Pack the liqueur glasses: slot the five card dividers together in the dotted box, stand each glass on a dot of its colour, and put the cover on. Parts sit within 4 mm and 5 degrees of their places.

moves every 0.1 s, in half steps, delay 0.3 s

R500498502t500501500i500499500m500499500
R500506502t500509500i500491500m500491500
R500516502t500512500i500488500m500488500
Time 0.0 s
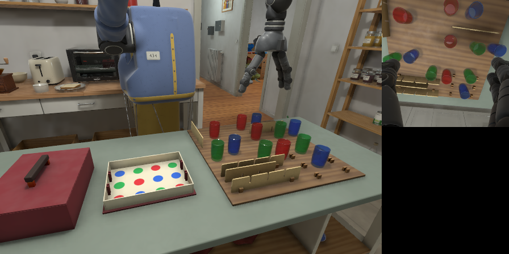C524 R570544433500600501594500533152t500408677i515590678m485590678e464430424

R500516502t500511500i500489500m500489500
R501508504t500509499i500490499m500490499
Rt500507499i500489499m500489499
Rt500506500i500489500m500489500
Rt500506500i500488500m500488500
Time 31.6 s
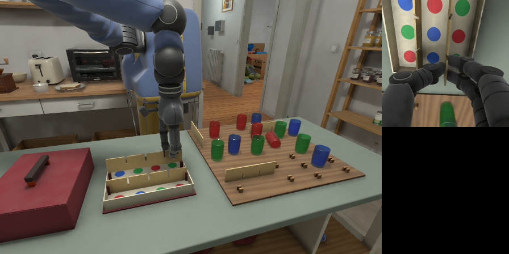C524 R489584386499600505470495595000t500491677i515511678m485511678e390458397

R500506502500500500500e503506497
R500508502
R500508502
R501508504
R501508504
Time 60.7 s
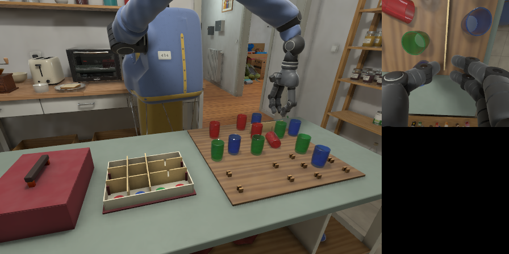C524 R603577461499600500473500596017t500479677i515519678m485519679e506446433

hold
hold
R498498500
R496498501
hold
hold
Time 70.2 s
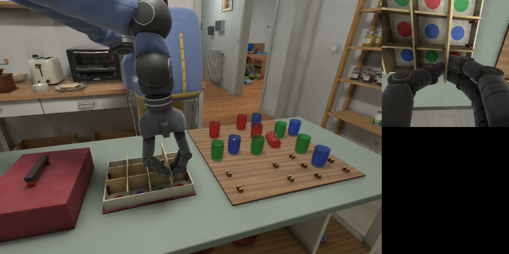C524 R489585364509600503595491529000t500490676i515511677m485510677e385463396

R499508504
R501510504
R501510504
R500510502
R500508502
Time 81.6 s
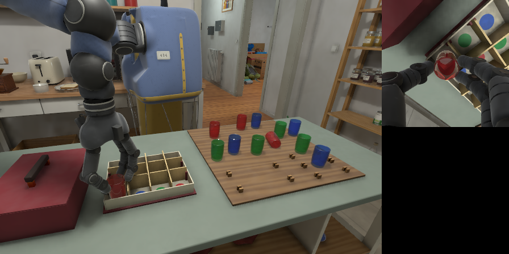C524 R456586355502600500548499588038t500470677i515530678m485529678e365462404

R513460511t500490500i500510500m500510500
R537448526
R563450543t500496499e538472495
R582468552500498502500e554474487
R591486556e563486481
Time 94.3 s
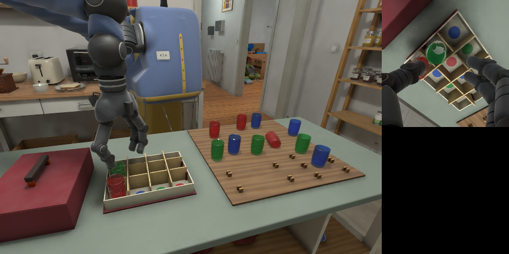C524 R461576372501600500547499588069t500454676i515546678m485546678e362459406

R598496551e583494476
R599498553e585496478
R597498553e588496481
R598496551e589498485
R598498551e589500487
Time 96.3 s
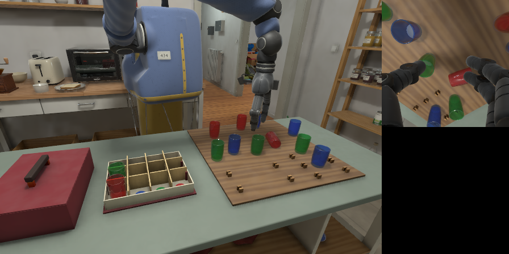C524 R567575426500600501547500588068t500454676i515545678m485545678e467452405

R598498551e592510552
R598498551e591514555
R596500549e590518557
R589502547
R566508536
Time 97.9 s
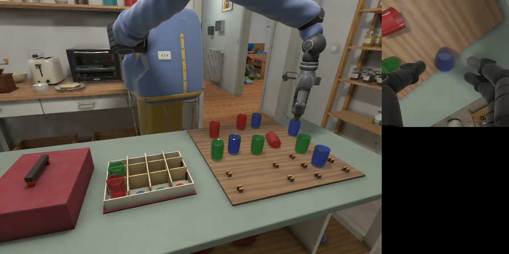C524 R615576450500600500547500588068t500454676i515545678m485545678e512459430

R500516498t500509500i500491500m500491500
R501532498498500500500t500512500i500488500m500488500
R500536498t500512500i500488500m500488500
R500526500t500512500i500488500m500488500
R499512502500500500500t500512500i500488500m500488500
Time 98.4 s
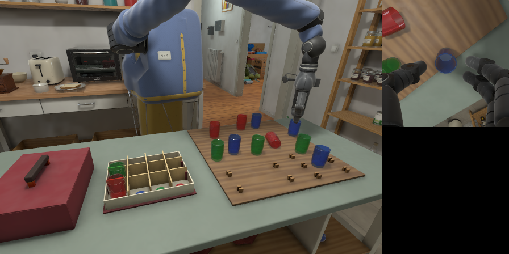C524 R615579449500600500547500588060t500458676i515541678m485541678e512460430

Rt500511500i500488500m500488500
Rt500501499i500499499m500500499
Rt500504497i500498498m500499498
Rt500508496i500495497m500497497
hold
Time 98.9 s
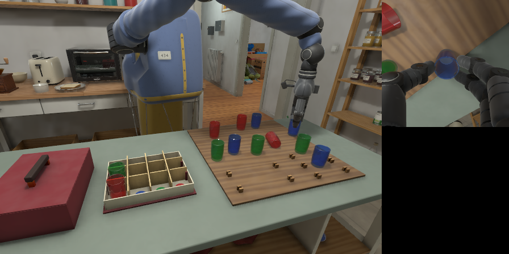C524 R615584449500600500547500588033t500471678i515528679m485527679e513464429

Rt500508498i500493498m500494499
hold
R499494502i500492498
R499480502
R498460500t500508498
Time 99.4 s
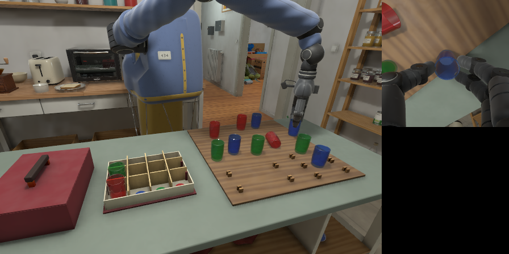C524 R615584449500600500547500588033t500472676i515529678m485527677e513464429

R491430498e487456507
R478410495e474442504
R453416482e452442487
R426440472e431436477
R409466462e420446467
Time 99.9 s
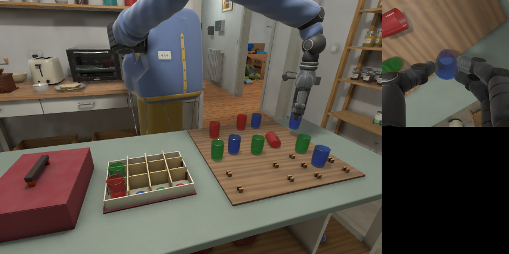C524 R614573448500600500547500588033t500472676i515529678m485527678e511459430

R401486462e415470454
R398498460e414488448
R401498462e412492451
R401498462e411494455
R401498464e412496459
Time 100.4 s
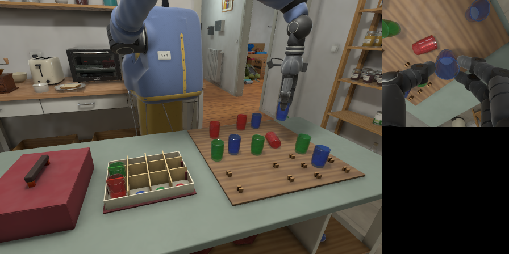C524 R592563439500600499547500588033t500472676i515529678m485527678e492443422

R401498464e411496463
R402498461e410496468
R402498461e409498470
R403498463e408500475
R403496463e407500479
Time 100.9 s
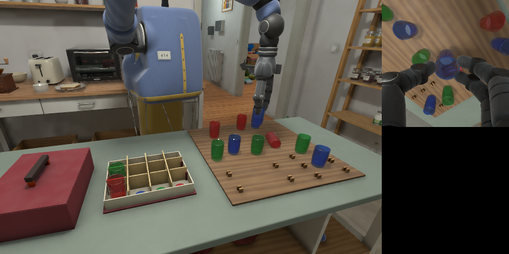C524 R565563428501600500547500588033t500472676i515529678m485527678e466441410

R403496463e405500481
R401496462e404502486
R401498462e403504488
R403498463e402504492
R403496463e403506496
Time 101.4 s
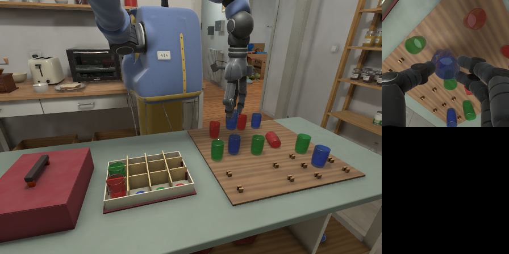C524 R537563417501600500547500588033t500472676i515529678m485527678e438439403

R403496463e402508501
R401496464e402510505
R403496463e401512509
R403498463e404514510
R402498461e405516514
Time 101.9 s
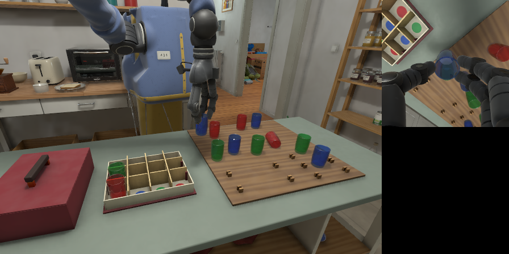C524 R510563406501600500547500588033t500472676i515529678m485527678e410440402

R401496462e406516518
R401496464e406520520
R401496464e409520524
R403496463e412522527
R403498463e416526528
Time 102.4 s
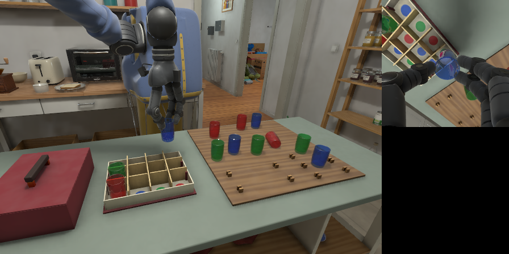C524 R483563395501600500547499588033t500472676i515529678m485527678e382444406

R403500463e420532527
R410506466e428528527
R435514476e453526517
R464516488
R486512495
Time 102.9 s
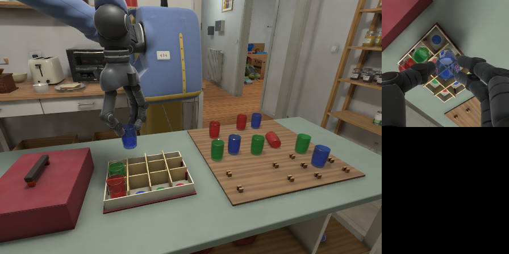C524 R456563385501600500547499588033t500472676i515529678m485527678e357450413

hold
R503496503499500502500
hold
R500498502
R500514502
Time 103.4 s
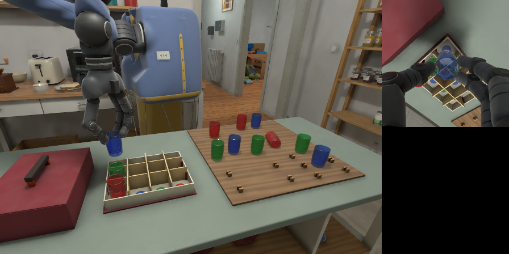C524 R448567381500600500547500588033t500472676i515529678m485527678e349454416

R503532503
R505548503
R503556503
R501554504e501526487
R500546502e502522489
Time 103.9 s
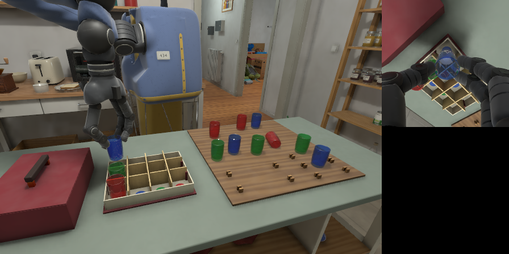C524 R448572382500600500547500588033t500472676i515529678m485527678e350455415

R501532504e500518492
R501518504
R500506502
hold
hold
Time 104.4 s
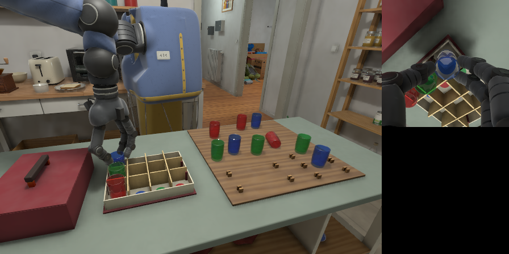C524 R449585382499600500547500588033t500472676i515529678m485527678e352461411

Rt500506499i500494499m500496499
R501496504t500502500i500498500m500499500
Rt500499500i500501500m500501500
Rt500498500i500502500m500502500
Rt500497500i500504500m500504500
Rt500496500i500505500m500505500
Rt500494500i500505500m500506500
Ri500503500
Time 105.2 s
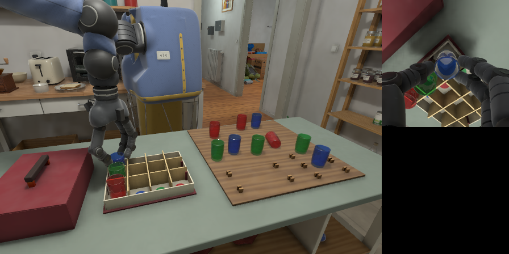C524 R448585382500600500547500588037t500470676i515530678m485529678e352462411

R502496501
R503496503
R503496503t500499500
hold
hold
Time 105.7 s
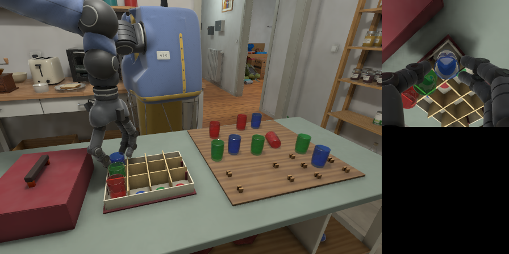C524 R449585382500600500547500588049t500464676i515535678m485535678e352462411

R503478505t500496500i500505500m500505500
R511460510t500491500i500509500m500510500
R535448525m500509500
R563448543i500506500e541462492
R583466554502500500500e564462483
R590486559
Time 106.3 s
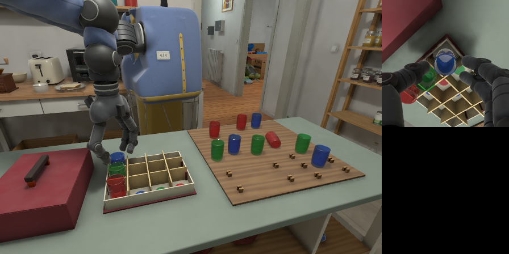C524 R450581382500600500547500588056t500460676i515539678m485539678e352460411

R592496560
R590498561e582488472
R591498563e585484476
R591496563e587488477
R591498563e590492479
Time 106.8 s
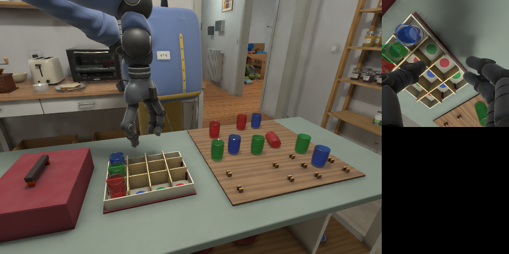C524 R471574396500600500547500588067t500455676i515544678m485544678e370451406

R592498560e592494482
R590498561e593494486
R591498563e594496488
R591498563e597498492
R590498561e596498496
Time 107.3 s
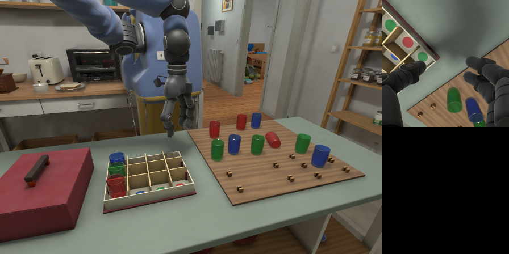C524 R495574412499600500547500588067t500455676i515544678m485544678e397446401

R590498561e599500501
R590498561e597502504
R591496563e598504508
R591498563e599506511
R591498563e596506516
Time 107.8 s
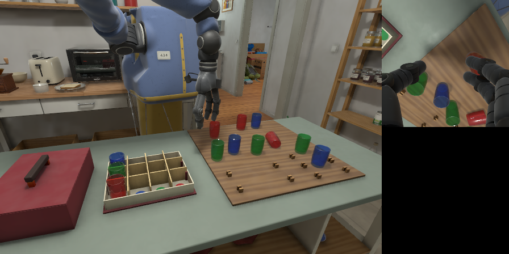C524 R520574429499600500547500588067t500455676i515544678m485544678e426444400

R590498561e595508519
R590498561e594508523
R590498561e593508527
R591498563e591510530
R591498563e590510534
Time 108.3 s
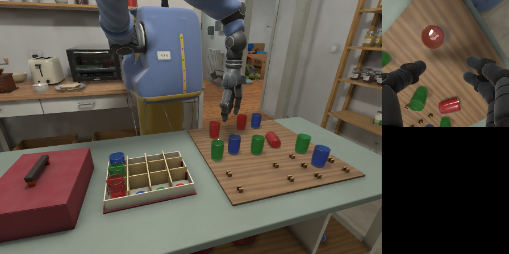C524 R545574445499600500547500588067t500455676i515544678m485544678e455444405

R590500561e589512537
R586502558e583514538
R564508544
R540510530
R518506514
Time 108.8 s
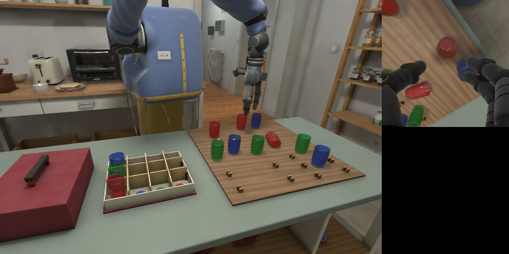C524 R570574462499600501547500588067t500455676i515544678m485544678e482445415

hold
hold
hold
hold
hold
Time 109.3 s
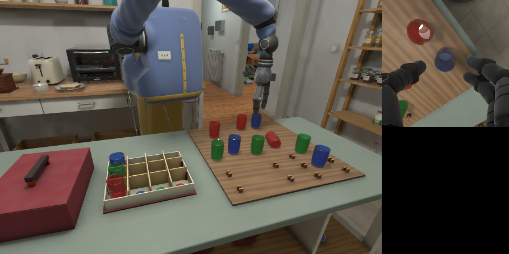C524 R580576468499600500547500588067t500455676i515544678m485544678e492448420

hold
R500498500
hold
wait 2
R500518502t500508500i500492500m500492500
R500536500498500499500t500512500i500488500m500488500
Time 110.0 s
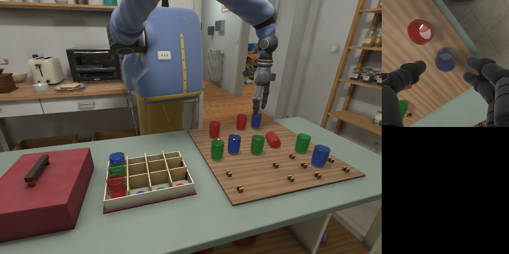C524 R580576468500600501547500588067t500455676i515544678m485544678e492448420

R500538500t500512500i500488500m500488500
R500528502t500512500i500488500m500488500
R501514504t500512500i500488500m500488500
Rt500511500i500488500m500489500
Rt500501499i500499499m500500499
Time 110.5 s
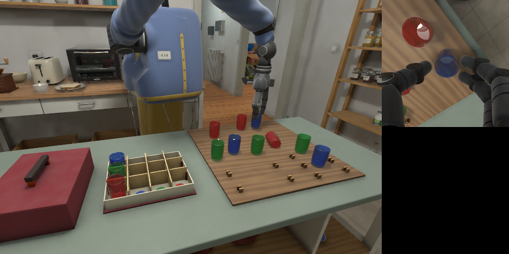C524 R580583467500600500547500588045t500466677i515534678m485533678e493452419

Rt500504497i500498498m500499498
Rt500508496i500496497m500497498
Ri500494498
Rt500508498i500493498m500494499
hold
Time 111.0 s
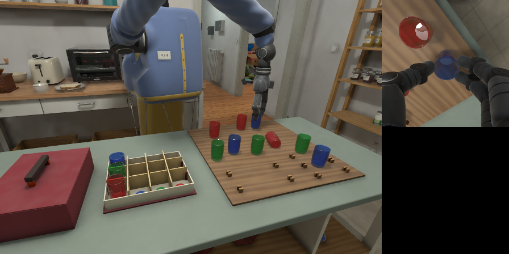C524 R580584468500600500547500588034t500471676i515529678m485528677e494453419

R500496502
R500480502t500508498i500492499
R499458502e489476505
R498428500e478454509
R492408494e465444508
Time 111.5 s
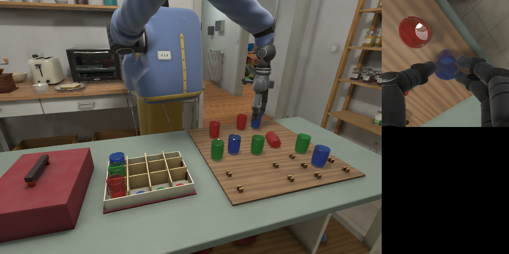C524 R580584468500600500547500588033t500472676i515529677m485527678e494453419

R471418474e445452494
R447442451e427466476
R431470434e416482464
R425490427e413494461
R423498426500500502500e413500461
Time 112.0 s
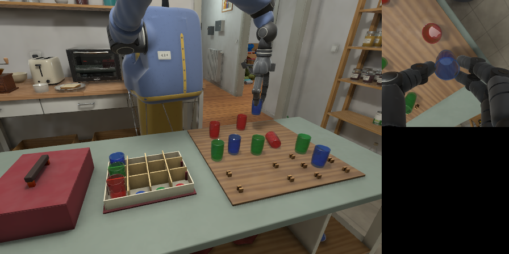C524 R575565464501600499547500588033t500472676i515528678m485527678e485441420

R425496427e412500465
R426498429e413502469
R426498429e414504473
R425496427e412502476
R425498427e413504479
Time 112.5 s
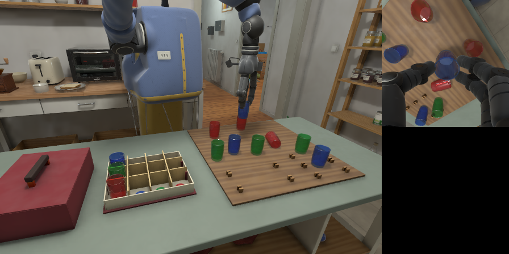C524 R555563443501600500547500588033t500472676i515528678m485527678e461438410

R425498427e414504483
R425498427e415506487
R425496427e413506490
R425496427e416508493
R423496428e419510495
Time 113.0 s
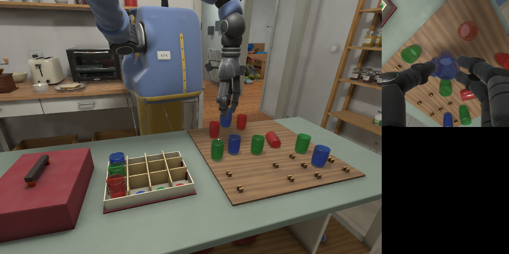C524 R534563422501600500547499588033t500472676i515528678m485527678e436439404

R425498427e421510498
R425498427e428510501
R426496429e428514501
R426494429e429514502
R425496427e433512505
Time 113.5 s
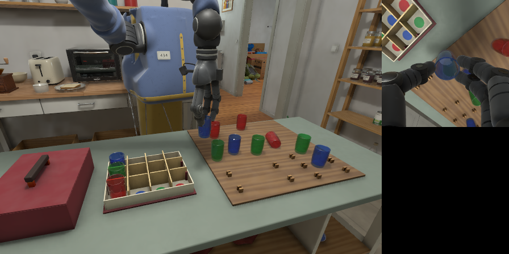C524 R513563401501600500547499588033t500472676i515528678m485527678e412440402

R425496427e438512506
R424498430e442512508
R425496427e447512509
R425496427e450514508
R426500429e456516506
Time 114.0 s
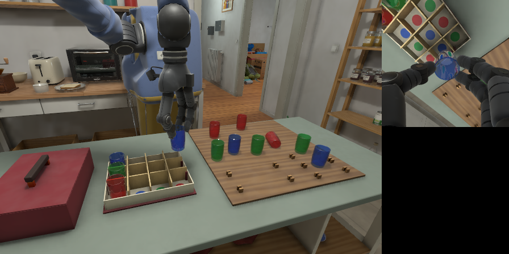C524 R492563381501600501547499588033t500472676i515528678m485527678e392443403

R431504434499500502500
R450514454
R474520475
R490512492
hold
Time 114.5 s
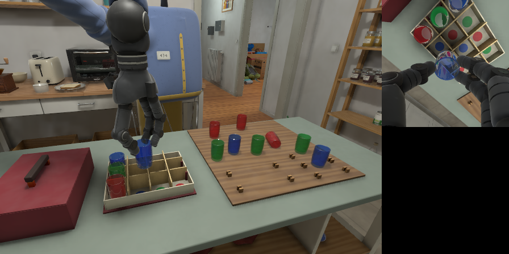C524 R472564361501600501547499588033t500472676i515528678m485527678e378446406

R503496503
hold
hold
hold
Ri500492497
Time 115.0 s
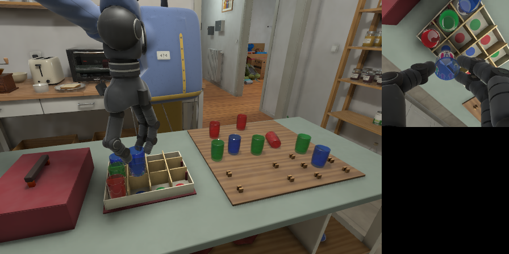C524 R470567359500600500547500588033t500472676i515528678m485527678e376448405

R503494503
hold
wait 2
R499514502500500498500
R497532503501500496500
R496550501e493530489
